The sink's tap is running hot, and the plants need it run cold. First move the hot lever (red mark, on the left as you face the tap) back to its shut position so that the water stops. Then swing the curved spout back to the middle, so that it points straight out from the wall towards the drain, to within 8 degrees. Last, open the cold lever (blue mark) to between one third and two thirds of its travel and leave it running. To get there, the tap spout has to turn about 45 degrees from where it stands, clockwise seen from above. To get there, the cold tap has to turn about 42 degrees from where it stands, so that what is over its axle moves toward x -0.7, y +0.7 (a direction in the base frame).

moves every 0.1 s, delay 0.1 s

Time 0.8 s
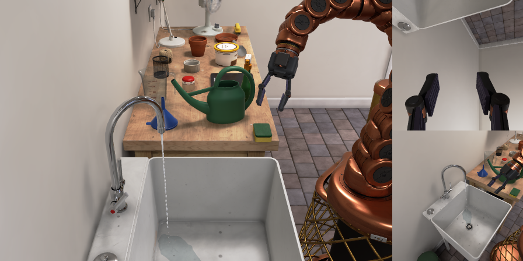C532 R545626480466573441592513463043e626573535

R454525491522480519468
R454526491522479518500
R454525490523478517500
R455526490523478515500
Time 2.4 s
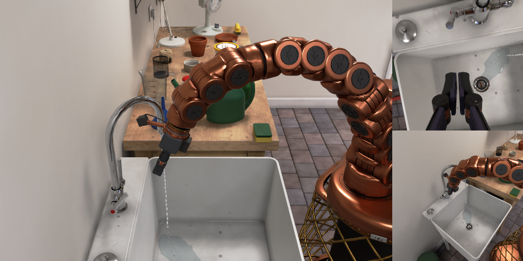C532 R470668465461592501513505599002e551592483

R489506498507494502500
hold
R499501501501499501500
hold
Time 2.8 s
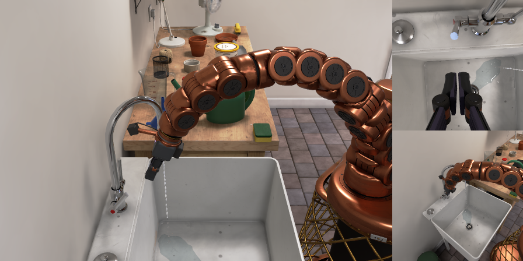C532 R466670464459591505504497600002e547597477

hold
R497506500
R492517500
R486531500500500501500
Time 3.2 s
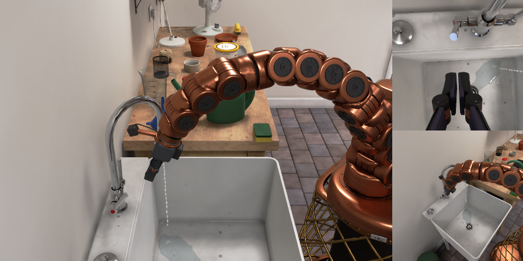C532 R465672465459591505504496600002e547597477

R482543501500500503500
R478544501
R475536501500499503500
R474521500
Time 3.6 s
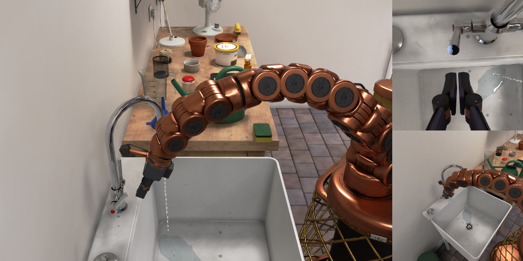C532 R457689465457590505504496600002e539608475

R476502501
R477490501
R478489500
R481492500
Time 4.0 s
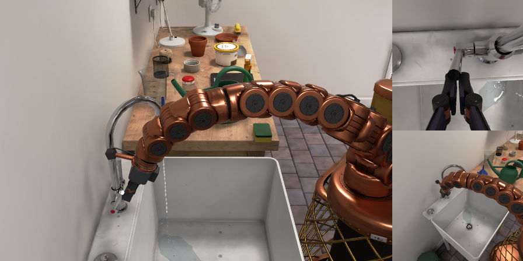C532 R447690465457590505503497600002e532617472

R481494500
R485496500
R488498499
hold
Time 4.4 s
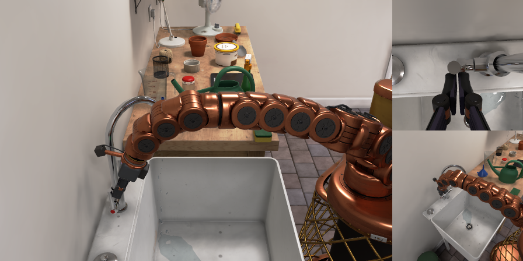C532 R441688465457590505503496600002e527623469

R493499500
hold
hold
R495497500500500502540
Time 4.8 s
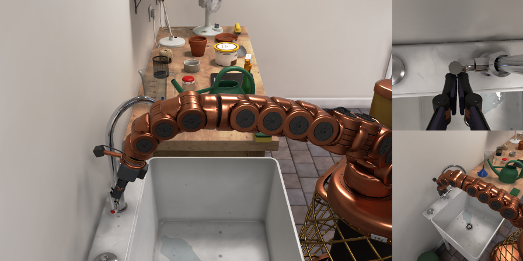C532 R441688465457590505503496600001e526625468

R502491501499500502540
R512481501499500503540
R523472503500498502540e526466510
R528466506500496500540
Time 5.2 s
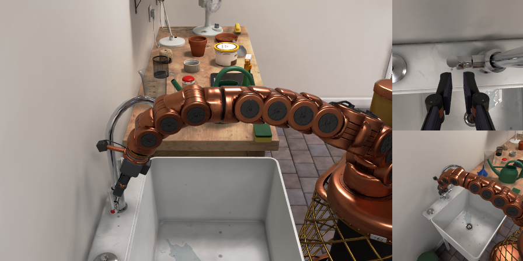C532 R444683466455589504503497600019e529619470

R526461512500493500533
R524458517499490499500
R522457518499488499500
R522457519500488499500
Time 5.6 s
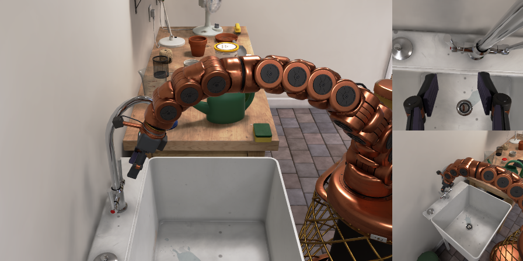C532 R455666471454589498491497600054e541603479

R522456519500488499500
R522456520499488498500
R522456519499488498500
R521456519500488499500
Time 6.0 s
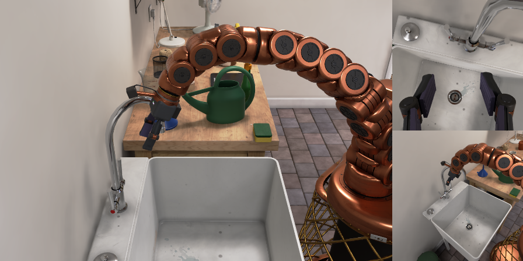C532 R464647479455589490474498597056e550590491

R520459522500487499500
R517461528499485499500
R511469537499485499500
R504480543500485499500e487505521
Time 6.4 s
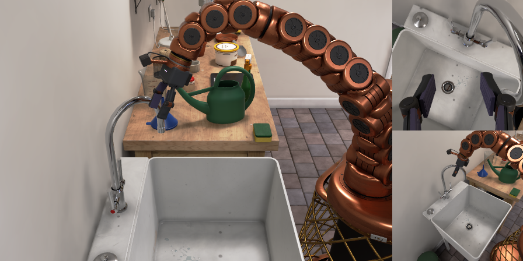C532 R472630489458589480455499589056e557583500

R498489541500487499500e480509522
R495496536500489499500e476515521
R493499531500490500500e472521520
R491509530500490500500e472525524
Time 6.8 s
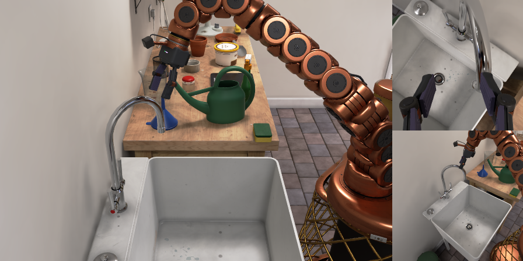C532 R472626506463589473440499580056e551586510

R486520525500490500500e472527528
R486527514499492499500e481522521
R487530501e492511506
R491523493e501500498
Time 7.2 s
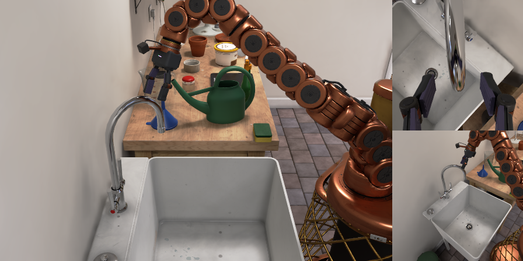C532 R466634514467589468431500572056e540596519

R494517493e504496498
R497508497
hold
R500500500
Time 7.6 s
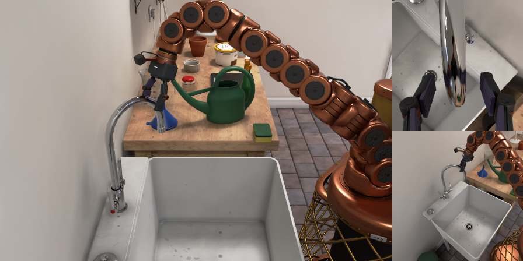C532 R464641512467589468431501572056e540596519

hold
R500500500500500500460
R500500500500500500460
R500500500500500501460
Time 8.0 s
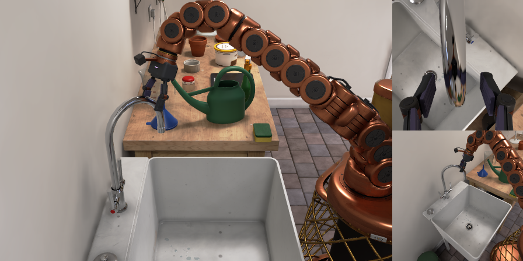C532 R464640512467589468431500572054e541596519

R500500500500500501462
R500499500500500500500
hold
hold
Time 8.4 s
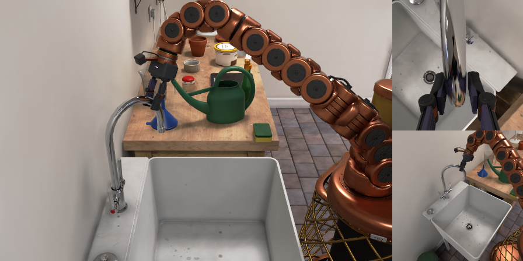C532 R464640512467589468431500572022e541595519

hold
hold
hold
hold
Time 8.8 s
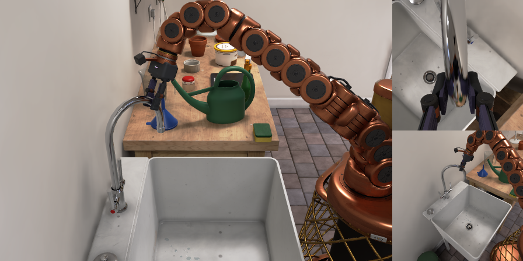C532 R464640512467589468431500572022e541596519

R504499496500504500500
R509499491500509500500
R514499484500514499500e528476489
R516499481500516498500e529479486
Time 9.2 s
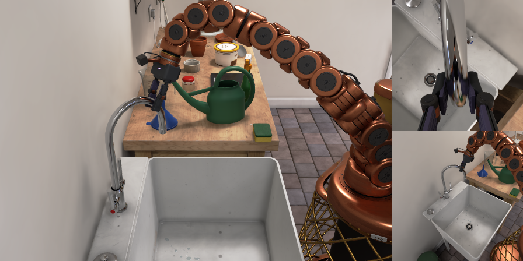C532 R466640510463588471437499578022e545591518

R515498479500516498500
R514498478500516499500
R512498477500516499500
R511498477500516498500
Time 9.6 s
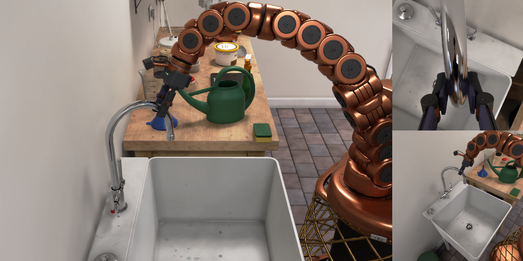C532 R472640501456588482460499591022e557582512

R509498477500516498500
R507498476499515499500
R506498477499515500500
R504499478499514500500
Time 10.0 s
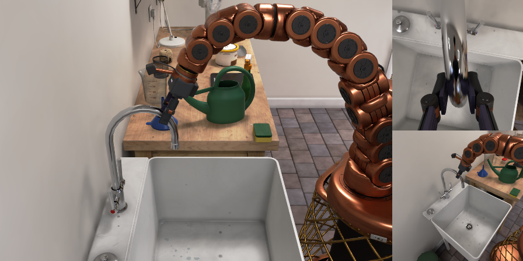C532 R475640491454589493484499599022e562577501

R503499481500512500500
R502499485500509500500
R501499490499505500500
hold
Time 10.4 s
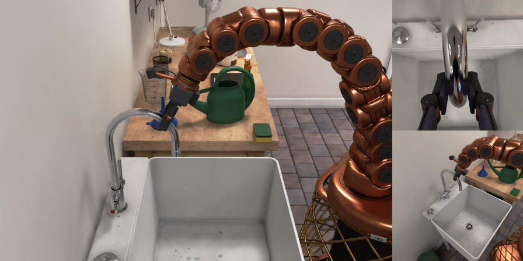C532 R476640483454589502502499600022e564576490

hold
R501498499499499500526
R503495499
R507486500
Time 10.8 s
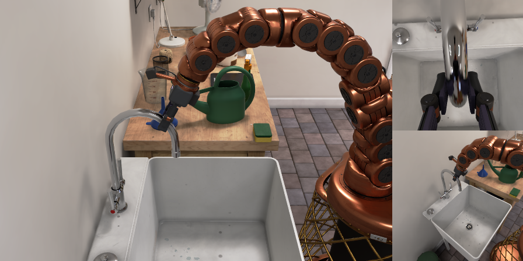C532 R476640483454589502503500600024e564577489

R511478502
R514471511499499499500
R514471523497498499500
R504484538495497499500
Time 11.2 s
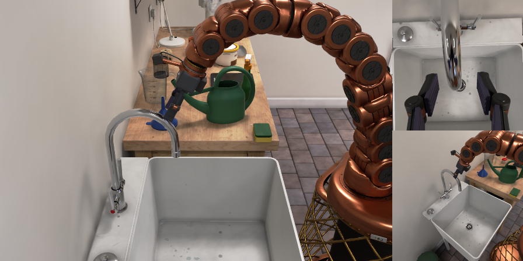C532 R481630486454589500501501600048e568572491

R495500547494497499500
R485514548493497499500
R480523541494497499500
R472533525497498499500
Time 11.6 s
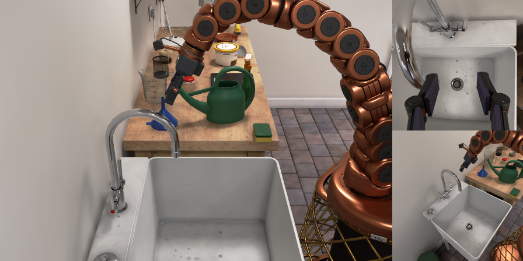C532 R478631504455589489496511599048e567573508

R468537510
R466541499
R466542495
R466542492
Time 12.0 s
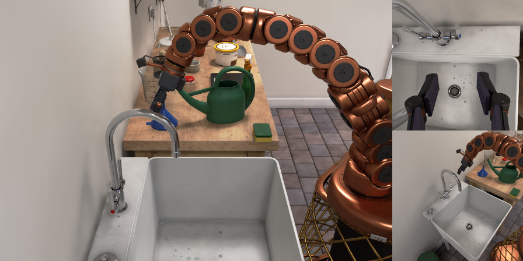C532 R465647509457589486495513599048e553585513

R466541492
R466541492
R466542491
R467543492
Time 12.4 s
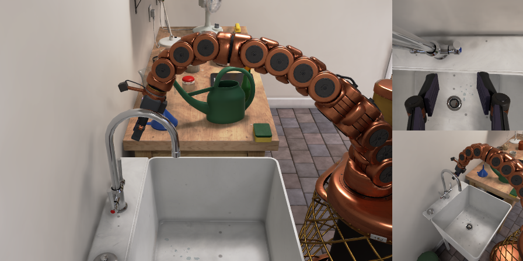C532 R450665506457589487495513599048e538600509

R470543492
R475537492
R482531493
R489520495
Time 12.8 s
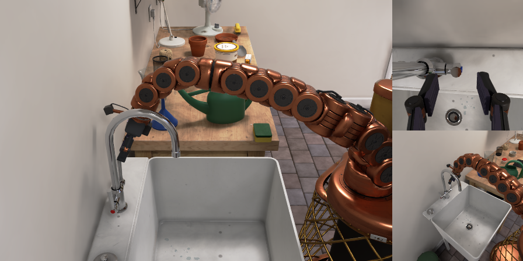C532 R439682503457589487495513599048e526617505

R493512496
R497504497
R499501499
hold
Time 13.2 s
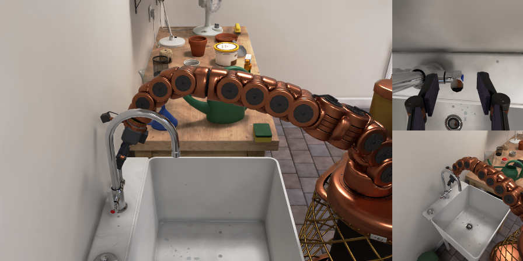C532 R436686502456589487495512599048e523623503

hold
R500500499499500500460
hold
hold
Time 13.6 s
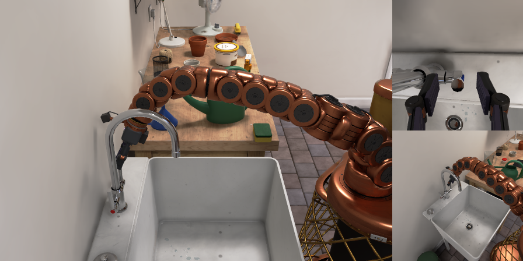C532 R436686502456589486495513599045e523623503

hold
hold
hold
hold
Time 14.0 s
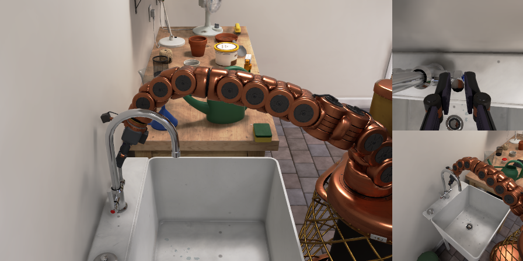C532 R436686502456589486495513599013e523623504

hold
hold
hold
R501500500
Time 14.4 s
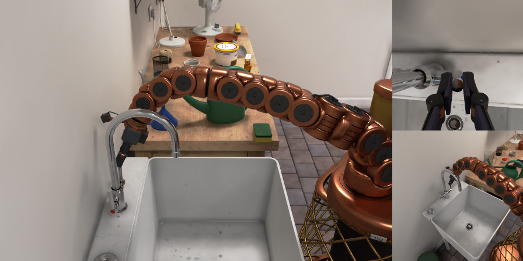C532 R436686502456589486495513599013e523623504

R506500500500500501500
R513501500500500502500
R519503500500500502500
R523506500500500501500
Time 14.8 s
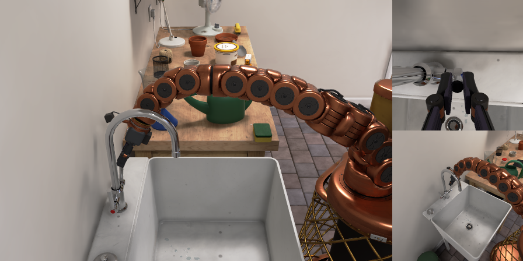C532 R439687502453587486495513599013e526619505

R522508500500500501500
R520510500500500501500
R516510500
R513509500499500499500
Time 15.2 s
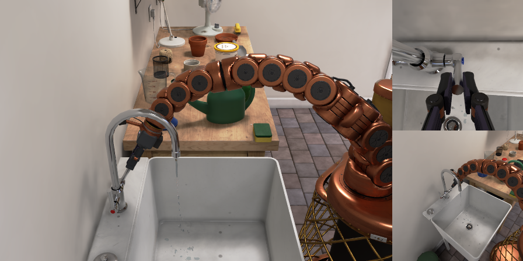C532 R446689502449585487495512599013e533613508

hold
R505503500
hold
hold
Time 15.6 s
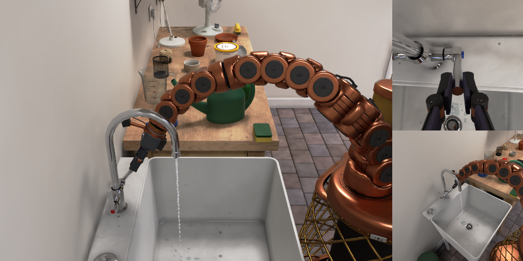C532 R448691502448585487495512599013e535612509

hold
R503501500500500499540
R504499500500500499540
R507493502500500499540
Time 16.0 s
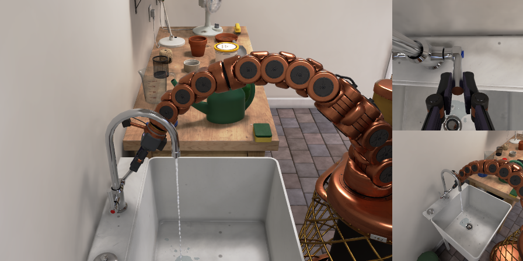C532 R449691502448585487495512599015e535612509

R510486503499500499538
R516479505
R521473508500500498500
R526467511500500496500
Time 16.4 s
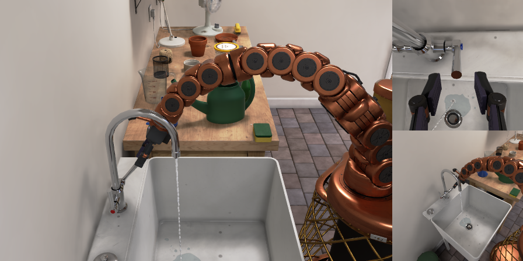C532 R454684504449585487495512599047e540607511

R530466513500500493500
R529469513500499493500
R527471512500499493500
R521478510500500494500
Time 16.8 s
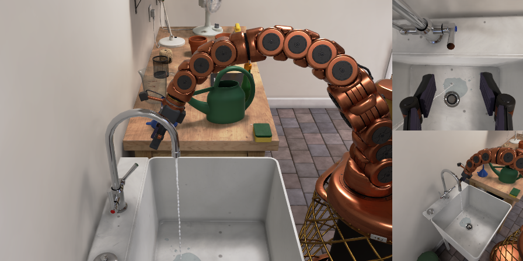C532 R466670509455588487496513599055e550595516

R516484507500500495500
R508491504
hold
hold
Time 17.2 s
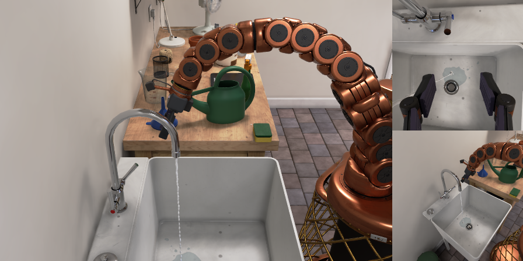C532 R472664511460590486496513599055e555590518

hold
R500499500
hold
R500499500
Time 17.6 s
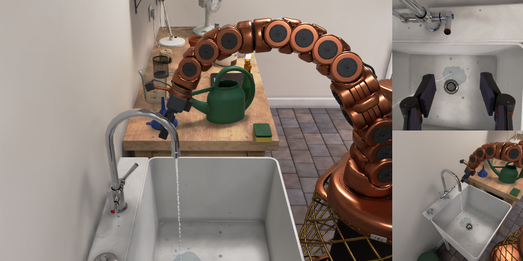C532 R472664511460591486496513599056e555590517

hold
R500499500
hold
hold
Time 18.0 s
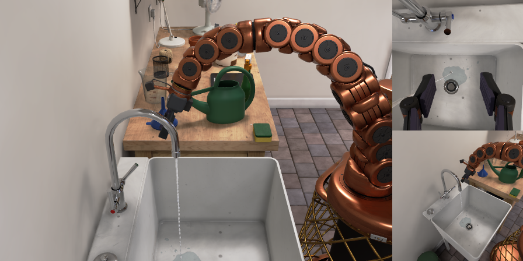C532 R472664511460591486496513599056e555590517

hold
hold
hold
hold
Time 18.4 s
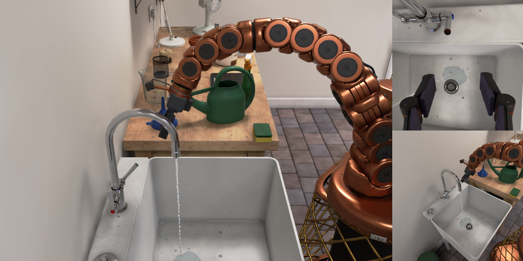C532 R472664511460591487496513599056e555590517

hold
hold
hold
hold
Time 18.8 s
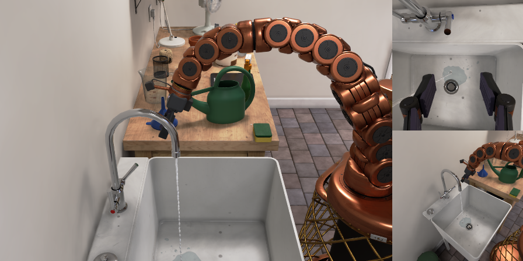C532 R472664511460591487496513599056e555590517

hold
hold
hold
hold
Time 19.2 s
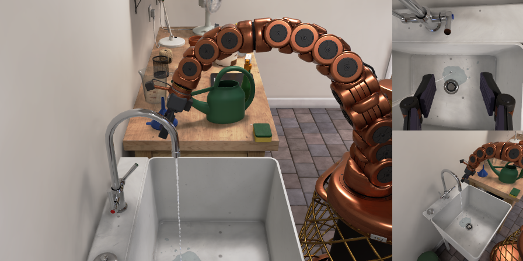C532 R472664511460591487496513599056e555590517

hold
hold
hold
hold
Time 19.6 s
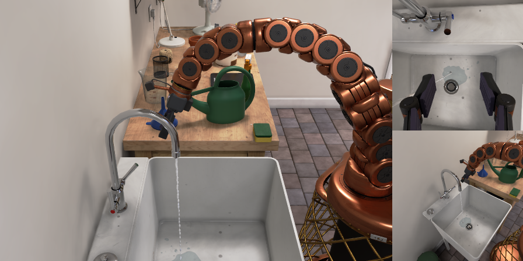C532 R472664511460591487496513599056e555590517

done
